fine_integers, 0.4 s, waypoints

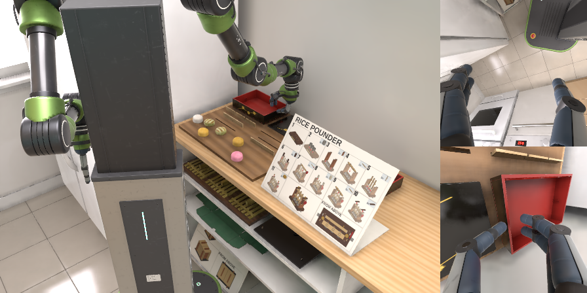R 558 -535 88, 47 33 -82, 68 46 57, 22, tips 0 -20 145, 12 19 147, -12 19 147. L 146 224 124, 25 1 -97, -97 -5 -25, 126, tips 0 75 145, 12 -74 147, -12 -74 147. Base. Camera -1080 -183 987, 83 -5 -56, -7 -100 -2
55800,-53541,8772,12868,24373,7701,2237,0,-2044,14544,1151,1907,14671,-1151,1899,14666,14551,22360,12350,-21393,20295,-2542,12610,0,7516,14544,1152,-7406,14654,-1151,-7406,14654,0,0,0

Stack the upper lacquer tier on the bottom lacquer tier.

55865,-53645,5900,12964,24300,7676,2230,0,-2010,14498,1151,1871,14629,-1152,1890,14744,14547,22348,12353,-21392,20292,-2550,12610,0,7519,14542,1151,-7410,14652,-1152,-7410,14652,-7,-2,-1
